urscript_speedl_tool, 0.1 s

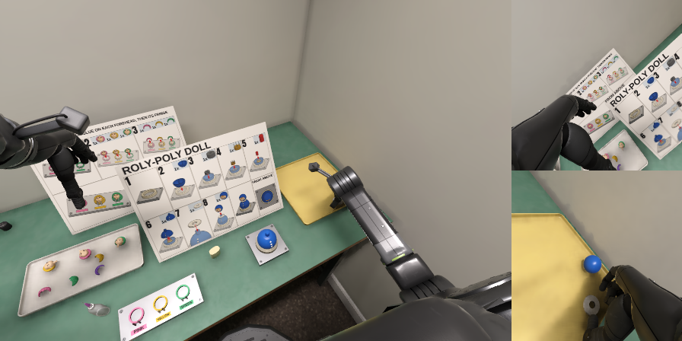R 291 657 466, 0 100 0, 68 0 73, 27, tips 16 17 106, 16 76 107, 6 43 74, -10 40 66, -22 40 60. L -327 332 285, 0 100 0, 32 0 -95, 96, tips 15 12 123, 21 -106 124, 4 -106 125, -13 -107 122, -28 -104 102. Base. Camera 674, 0 74 68, 100 0 0

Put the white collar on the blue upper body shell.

speedl(in_tool([0.000, -0.002, 0.041, 0.00, 0.00, 0.00]), a=5) # right
rq_move(182) # right
set_thumb([0.000, 0.000, 0.000]) # right
set_index([0.000, 0.000, 0.000]) # right
set_middle([0.000, 0.000, 0.000]) # right
set_ring([0.000, 0.000, 0.000]) # right
set_little([0.000, 0.000, 0.000]) # right
speedl(in_tool([0.000, 0.000, 0.000, 0.00, 0.00, 0.00]), a=5) # left
rq_move(0) # left
set_thumb([0.000, 0.000, 0.000]) # left
set_index([0.000, 0.000, 0.000]) # left
set_middle([0.000, 0.000, 0.000]) # left
set_ring([0.000, 0.000, 0.000]) # left
set_little([0.000, 0.000, 0.000]) # left
set_base([0.000, 0.000, 0.00])
